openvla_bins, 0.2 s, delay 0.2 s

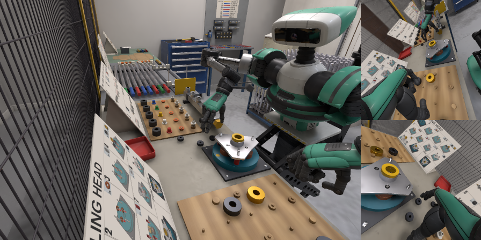R 144 22 816, -2 88 48, -72 32 -62, 96, tips 15 -12 123, 24 105 125, 6 105 126, -10 40 66, -21 39 60. L 299 146 441, -1 88 48, 75 33 -57, 23, tips 16 -20 106, 17 -73 107, 6 -44 74, -10 -40 67, -22 -39 60. Base. Camera 480, 1 -88 -48

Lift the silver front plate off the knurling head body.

130 116 117 128 128 128 213 128 136 128 128 120 128 128 120 128 128 128 128 128 128 128 128 128 128 128 128 128 63 128 128 128 128 128 128 128 128 128 128 128 128 128 128 128 128 128 128
